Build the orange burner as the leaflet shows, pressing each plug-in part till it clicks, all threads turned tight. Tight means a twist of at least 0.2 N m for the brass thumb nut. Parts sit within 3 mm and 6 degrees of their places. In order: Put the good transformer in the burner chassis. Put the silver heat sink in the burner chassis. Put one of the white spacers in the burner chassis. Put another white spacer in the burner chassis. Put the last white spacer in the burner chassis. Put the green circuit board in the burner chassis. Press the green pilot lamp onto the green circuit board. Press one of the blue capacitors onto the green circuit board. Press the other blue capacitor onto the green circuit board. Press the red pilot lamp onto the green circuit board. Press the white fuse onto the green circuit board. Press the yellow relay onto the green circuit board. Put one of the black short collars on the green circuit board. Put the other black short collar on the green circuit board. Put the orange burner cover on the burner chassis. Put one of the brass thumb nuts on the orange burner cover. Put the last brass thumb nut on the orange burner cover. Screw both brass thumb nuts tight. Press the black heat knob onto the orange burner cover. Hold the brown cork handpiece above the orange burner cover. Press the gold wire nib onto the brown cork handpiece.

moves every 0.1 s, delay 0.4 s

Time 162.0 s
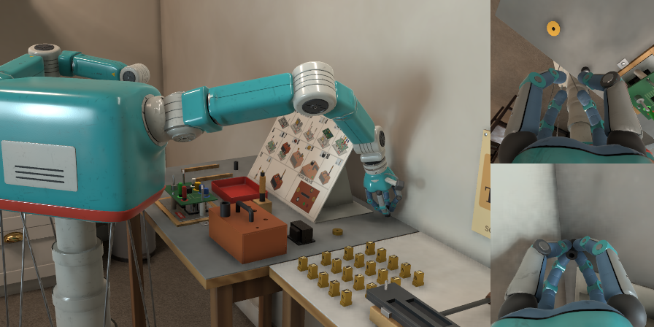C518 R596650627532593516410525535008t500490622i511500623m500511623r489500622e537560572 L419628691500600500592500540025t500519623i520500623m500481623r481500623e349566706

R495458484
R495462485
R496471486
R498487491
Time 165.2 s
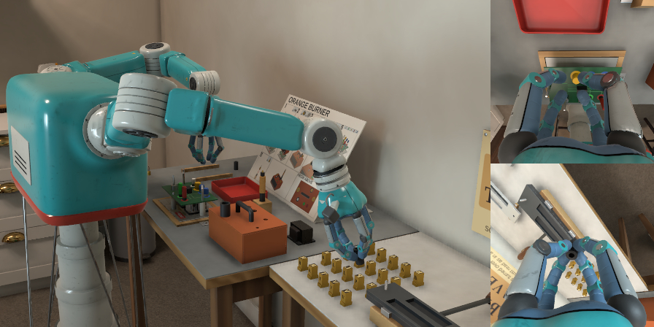C518 R546618481534593489460525588008t500490622i511500623m500511623r489500622e454553483 L475628657500600500593500464025t500519623i520500623m500481623r481500623e439566716

B498466489
R500499501
hold
R500499500
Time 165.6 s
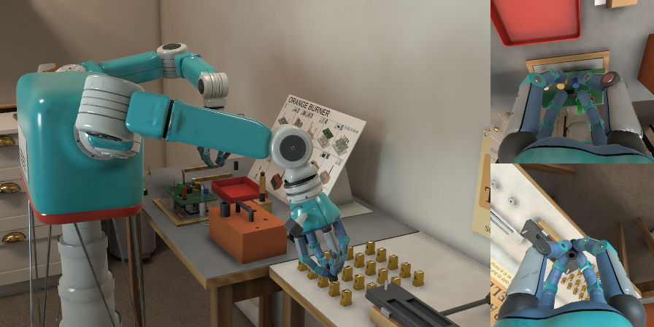C518 R535618469533593486468525591008t500490622i511500623m500511623r489500622e446553481 L480628651500600500590500456025t500519623i520500623m500481623r481500623e446566714

hold
hold
hold
hold
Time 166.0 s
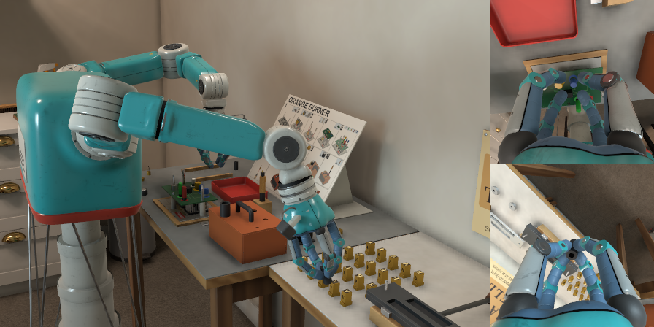C518 R534618469533593486468525591008t500490622i511500623m500511623r489500622e445553480 L480628650500600500589500455025t500519623i520500623m500481623r481500623e446566713

hold
R497498510500494500500 L501499510t500505500i504500500m500495500r495500500 B500500500
R495497523500487501500 L503500523
R491496535500481501500i473500480m501473480r525500483 L504502535t500504500
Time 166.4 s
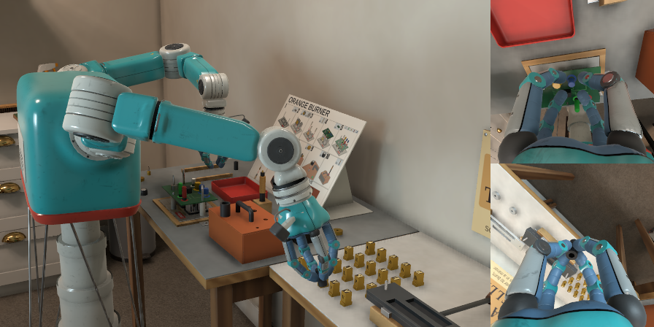C518 R532618467533593485469525592008t500490622i511500623m500511623r489500622e444553480 L480628649500600500589500454025t500519623i520500623m500481623r481500623e447566713

R491498547500475501500 L507505546
R492500551500472502500 L508508550
R490500551500472502500e498504498 L507508550
R488500550500472502500 L507508550
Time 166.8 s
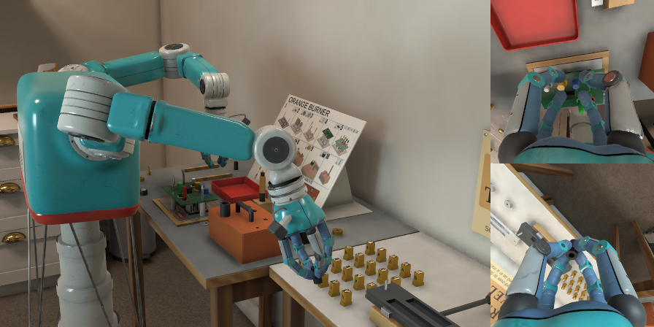C518 R530618473534594490458525587008t500490622i511500623m500511623r489500622e440553479 L480628656500600500589500454032t500523623i522500623m500477623r478500623e444567719

R487500548500472502500 L507508549500501500500
R486501548500473502500 L508509549
R485501548500473502500 L509509548
R485501548500472502500 L508509547500501499500
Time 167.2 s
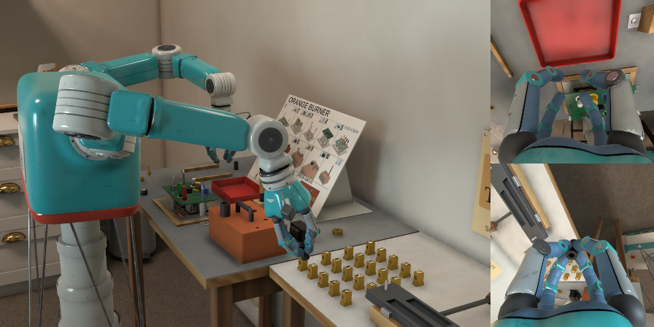C518 R526618496532595503425523562008t500490622i511500623m500511623r489500622e439553479 L484632678500600500589500454034t500524623i523500623m500476623r476500623e435569732

R485501548499472502500e516505501 L508509548
R484501548499473501500 L508510548
R484501547499473501500 L508510548
R484501548499473501500 L508510548
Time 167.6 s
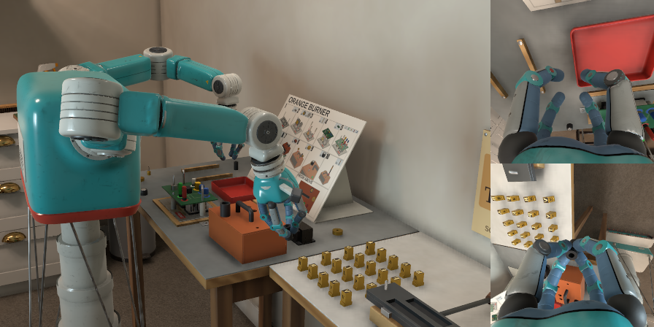C518 R520619518525596515406521525008t500490622i511500623m500511623r489500622e443553480 L487637700499600499588500453035t500524623i523500623m500476623r476500623e427573740

R484502548498473501500 L508511547501501500500
R483502548498472501500 L506511541
R483502547499472501500 L505511533
R482501547499473501500 L503511520
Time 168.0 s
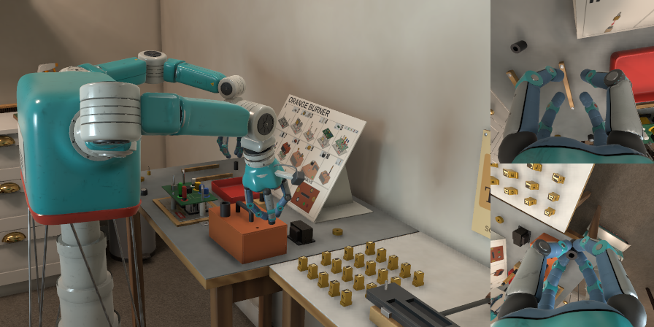C518 R513620540515596522403519484008t500490622i511500623m500511623r489500622e453555481 L490642722500600499588500453035t500524623i523500623m500476623r476500623e422576744

R481501548498473500500e544503525 L501510509
R481502547498472500500 L500506503
R480502547498472500500
R479502547499473500500
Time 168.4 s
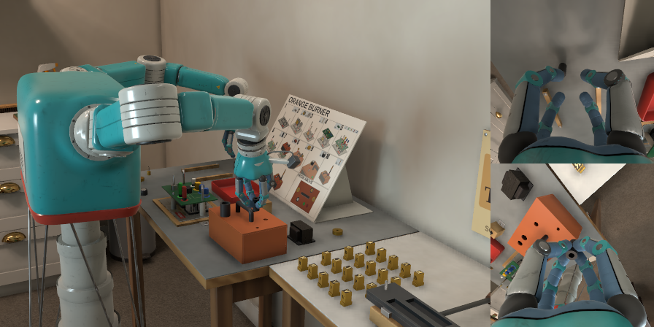C518 R504622564502597524421516441008t500490622i511500623m500511623r489500622e470557488 L493648739500600500588500452035t500524623i523500623m500476623r476500623e422580744

R479502546499473499500
R479502546499473499500m501473480r524500483e536502551
R478502547499473499500
R477502547499473499500m501473480
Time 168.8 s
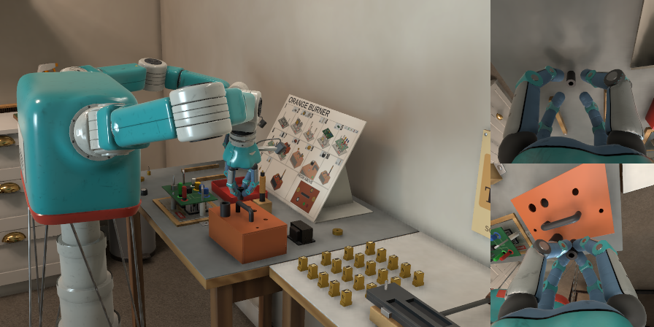C518 R496623583494598520449514415008t500490622i511500623m500511623r489500622e490559504 L493650740500600500588500452035t500524623i523500623m500476623r476500623e422581744

R477503546499473499500m501473480
R476503546499473498500m501473480
R476503545499473498500m501473480
R478503539499477499500m501473480
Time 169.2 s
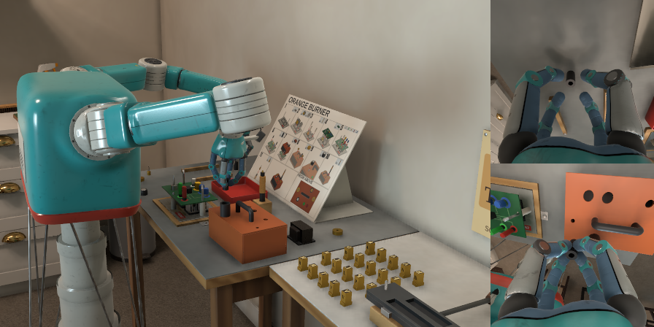C518 R487624604488598514488513402008t500490622i511500623m500511623r489500622e504560528 L493650740500600500588500452035t500524623i523500623m500476623r476500623e422581744

R481504531500481499500m501473480e500504544
R488507520501488499500m501473480e499503527
R494509509500495500500m501473480
R498505502500498500500m501473480
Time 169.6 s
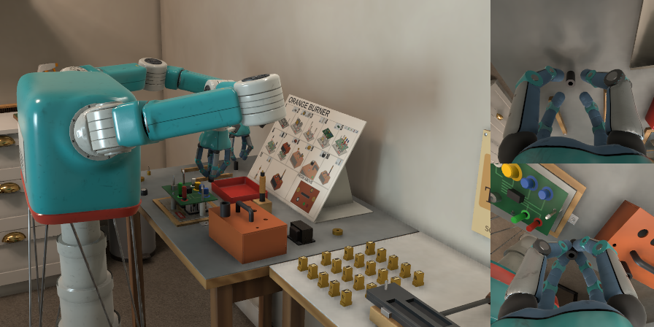C518 R477626623486599507529510405008t500490622i511500623m500511623r489500622e509563555 L493650740500600500588500452035t500524623i523500623m500476623r476500623e422581744

R499501500m501473480
Rm501473480
Rm501473480
Rm501473480
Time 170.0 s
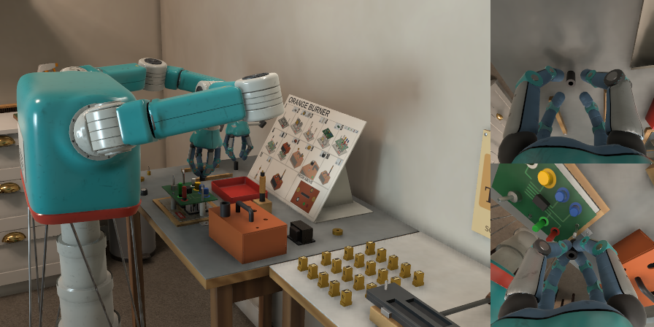C518 R472630631486599504543510410008t500490622i511500623m500511623r489500622e509565563 L493650740500600500588500452035t500524623i523500623m500476623r476500623e422581744

Rm501473480
Rm501473480 L499498499
Rm501473480
Rm501473480
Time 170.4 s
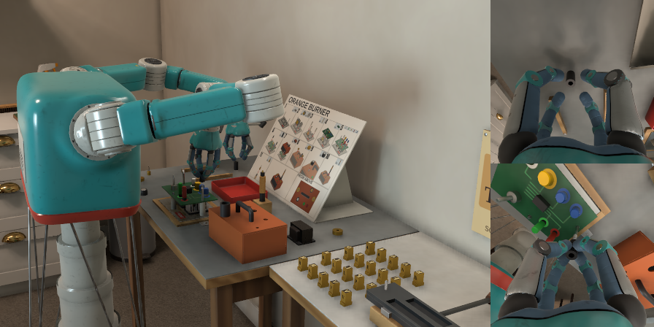C518 R472630631486599504543510410008t500490622i511500623m500511623r489500622e509565563 L493650740500600500588500452035t500524623i523500623m500476623r476500623e422581744

Rm501473480
Rm502473480
Rm502473480
R499500500m502473480 L497502500t500495500i495500500m500504500r504500500
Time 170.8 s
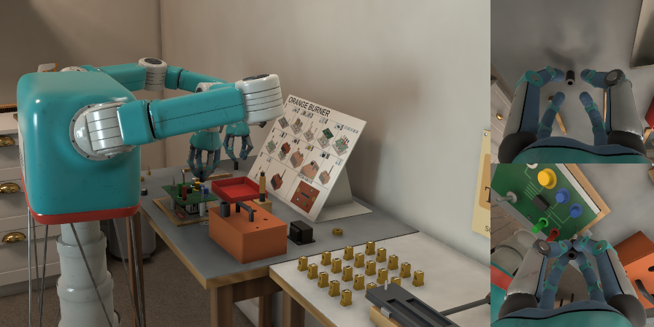C518 R472630631486599504543510410008t500490622i511500623m500511623r489500622e509565563 L493650740500600500588500452035t500524623i523500623m500476623r476500623e422581744

R498503501501500499500m502473480 L494510500
R498505501m502473480 L494514501i495500500m500504500
R499504500m502473480 L496512501t500495500i494500499m500504500r504500500
R499503499m502473480 L499507500t500495500i494500499m500504500r504500500
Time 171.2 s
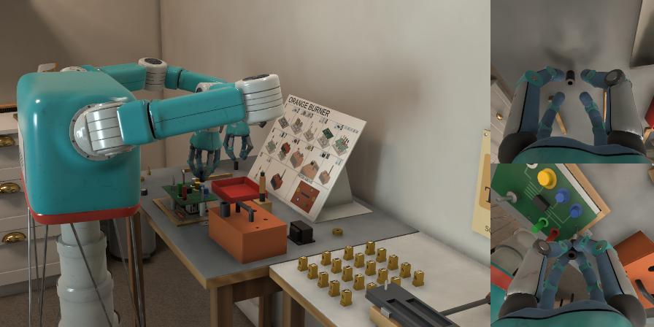C518 R472630631486599504543510410008t500490622i511500623m500511623r489500622e509565563 L492650740500600500588500452033t500523623i523500623m500476623r477500623e422581744

R499503499m502473480 Lt500495500i495500500m500504500r504500500
R499503500m502473480 Lt500495500i496500500m500504500r504500500
R500502500m502473480 Lt500495500i496500500m500505500r504500500
R500501500m502473480 Lt500495500i495500500r504500500
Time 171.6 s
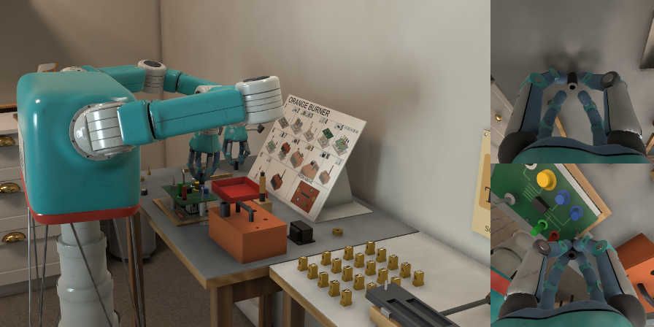C518 R472632631487599505543510411008t500490622i511500623m500511623r489500622e509566564 L491656740500600500588500452024t500518623i517500623m500480623r481500623e421584744

Rm502473480 L499499499t500495500i495500500m500505500r504500500
Rm502473480 Lt500500499i495500500m500500499r505500500
R499499500m502473480r524500484 Lt500496497i494500496m500507496r506500497
Rm502473480 L499499500t500488492i484500489m500518489r516500490
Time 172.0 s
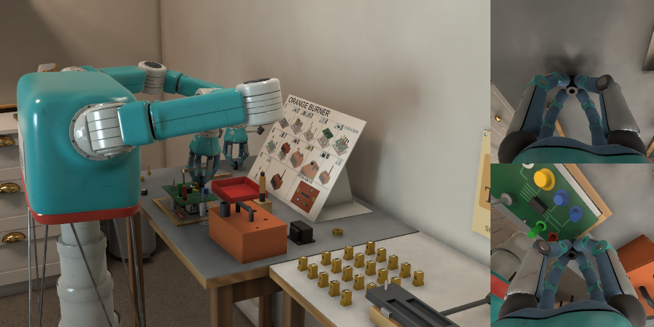C518 R472634631487599505543510411008t500490622i511500623m500511623r489500622e509567564 L491656740500600500588500452014t500512623i513500623m500485623r485500623e421584744

Rm502473480 Lt500482488i475500481m500527482r525500482
Rm502473480 Lt500482488i475500481m500528481r527500480
Rm502473480 Lt500484490i477500483m500528481r527500481
Rm502473480 Li478500484
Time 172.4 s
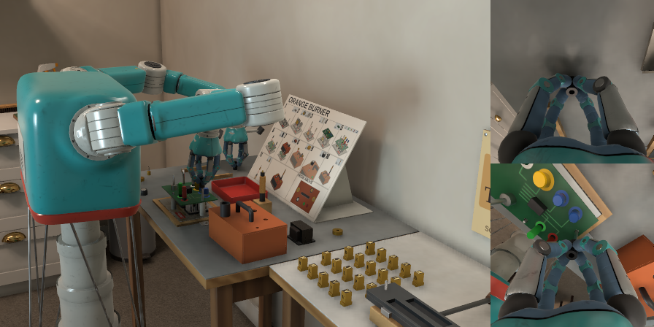C518 R472634631487599505543510411008t500490622i511500623m500511623r489500622e509567564 L491656740500600500588500452011t500510623i510500623m500485623r487500623e421584744

R499502499m502473480
R499507499m502473480
R499512500m502473480
R499515500m502473480
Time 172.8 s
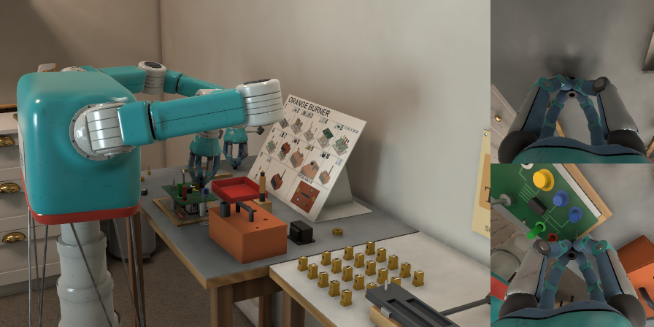C518 R472634631487599505543510411008t500490622i511500623m500511623r489500622e509567564 L491656740500600500588500452007t500507621i507500621m500486622r487500622e421584744

R499514500m502473480 Lt500486491i478499485m499529480r527499480
R499511500m502473480
R500507499i473500479m502473480 Li479499485m499529480r528499480
R500504499m502473480 Li478499485m499529481r528499480
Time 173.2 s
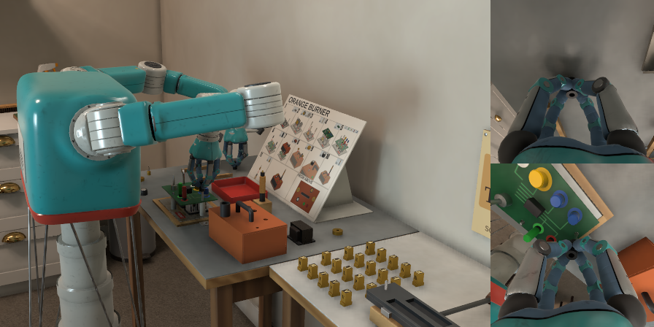C518 R472639631487599505543510411008t500490622i511500623m500511623r489500622e509571565 L491656740500600500588500452007t500507621i507500621m500486622r487500622e421584744

Rm502473480 Li478498485m499528481r528498480
Ri473500480m502473480 Li478498485m498529481r528498480
R499499500m502473480 Li478498485m498529480r528498480
Rm502473480 Lt499486491i478498484m498529480r528498480
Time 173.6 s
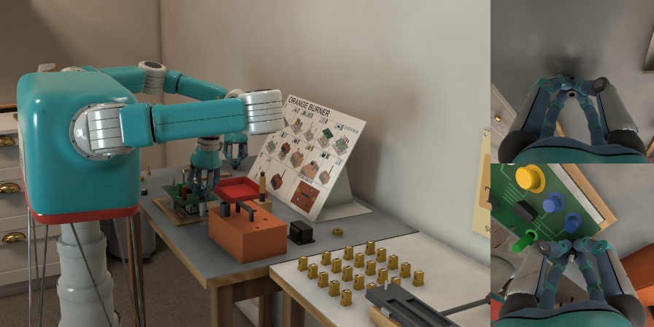C518 R472644631487599505543510411008t500490622i510500622m500511623r489500622e509573565 L491656740500600500588500452007t500507621i507500621m500486622r487500622e421584744

Rm502473480 Lt499486491i478498484m498529479r528498479
Rt500509495i485500491m501485491r513500493 L497495495500502500500t499481487i472498477m498535472r533498472
R499498500t500501500i499500500m500499500r501500500 L492490486500504500500t499480485i471498475m498536470r535498470
Rt500498500i501500500m500501500r499500500 L487485475500507499500t499480485i471498475m498536469r535498469e492487506
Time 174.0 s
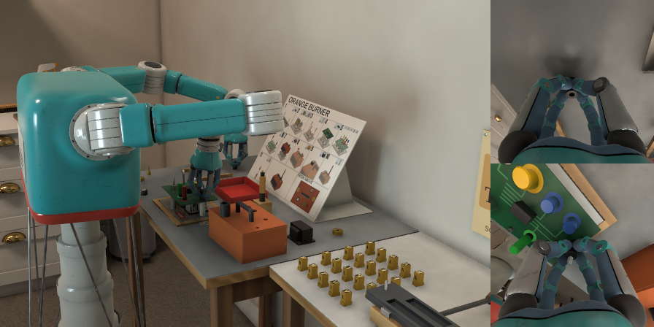C518 R472644631487599505543510411008t500490622i510500622m500511623r489500622e509573565 L491656740500600500588500452007t500507621i507500622m500486623r487500622e421584744

Rt500497500i502500500m500502500r498500500 L481481463500511499500t499481486i471498475m498536469r535498469e491482506
R500493499t500496499i503500499m500503499r497500499 L477479456500514500500t499481486i472498476m498536469r535498469e491483505
R500484497501501500500t500492499i508500499m500508499r492500499 L477479454500514501500t499481486i472497476m498536469r535498469e496487502
R504475491500504499500t500490500i511500500m500511500r489500500 L477480454500514501500t499481486i472497475m498537468r535498468
